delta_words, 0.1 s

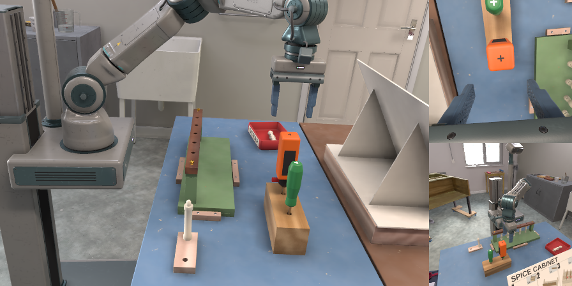R 193 292 857, 0 100 0, -100 0 0, 70. Base. Camera 563, 2 41 91, 100 -5 0

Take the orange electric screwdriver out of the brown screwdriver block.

R down 9 near 14 B500500500
